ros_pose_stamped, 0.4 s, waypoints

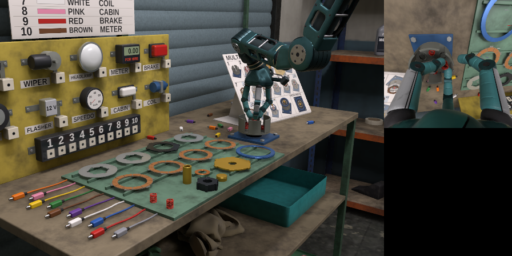R 439 -169 96, 0 11 -99, 50 86 10, 26, tips 0 -15 153, 27 16 152, -15 9 155. Base. Camera -205 1055 414, 57 -78 -26, -80 -60 1
pose: {position: {x: 0.4388, y: -0.1685, z: 0.0958}, orientation: {x: -0.258, y: -0.965, z: -0.055, w: 0.013}}
gripper: {position: 0.0258}
thumb: {thumb_x: 0.0000, thumb_y: -0.0154, thumb_z: 0.1526}
index: {index_x: 0.0270, index_y: 0.0156, index_z: 0.1525}
middle: {middle_x: -0.0147, middle_y: 0.0085, middle_z: 0.1554}
base: {forward: 0.0000, left: 0.0000, turn_left: 0.000}

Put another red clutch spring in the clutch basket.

pose: {position: {x: 0.4388, y: -0.1685, z: 0.0698}, orientation: {x: -0.258, y: -0.965, z: -0.055, w: 0.012}}
gripper: {position: 0.0235}
thumb: {thumb_x: 0.0000, thumb_y: -0.0144, thumb_z: 0.1526}
index: {index_x: 0.0272, index_y: 0.0154, index_z: 0.1524}
middle: {middle_x: -0.0119, middle_y: 0.0066, middle_z: 0.1542}
base: {forward: 0.0006, left: 0.0000, turn_left: 0.000}
